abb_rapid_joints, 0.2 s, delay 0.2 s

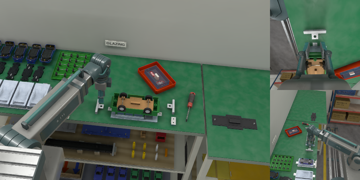R joints 27 93 21 21 0 -93 62, 494 -230 86, 0 0 -100, 100 1 0, 31. Torso joints 599. Base. Camera -562 -425 1337, 67 2 -74, 9 -99 5
MoveAbsJ [27.3,92.8,20.7,20.7,-0.2,-93.0,62.1], vmax, fine, tool0;
g_MoveTo 31.4;
Set_torso [599.3];
Set_base [0.0,0.0,0.0];

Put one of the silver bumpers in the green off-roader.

MoveAbsJ [27.2,91.2,19.8,19.8,0.0,-91.4,62.2], vmax, fine, tool0;
g_MoveTo 42.4;
